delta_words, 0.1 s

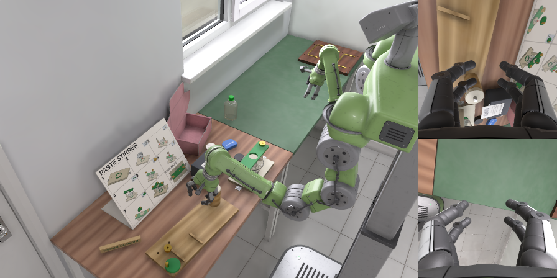R 501 1005 1490, -7 94 33, 28 -30 91, 66, tips 19 -41 147, 18 41 147, -18 41 147, -18 -41 146. L -36 1128 931, -28 95 14, -83 -31 46, 42, tips 19 29 147, 18 -29 147, -18 -29 146, -18 29 146. Base. Camera 1275, 0 67 75, 100 0 0

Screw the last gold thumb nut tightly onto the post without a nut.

R right 0 tipaway 0 close 1t500500500i500500500m500500500r500500500 L left 32 down 12 near 37 tipaway 2 ccw 18 tipright 4 open 1t501501499i500500500m500500500r500500500 B500500500
